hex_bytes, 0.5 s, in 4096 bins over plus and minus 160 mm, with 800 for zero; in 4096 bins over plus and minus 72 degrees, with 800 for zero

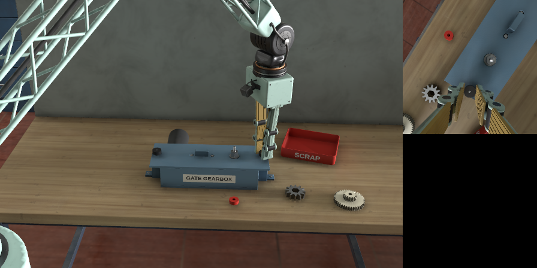R 185 781 1275, 0 100 0, -39 0 92, 25. Base. Camera 884, 0 50 87, 100 -1 0

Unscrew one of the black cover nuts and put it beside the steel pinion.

8008008007FF7FD314E8E800800800
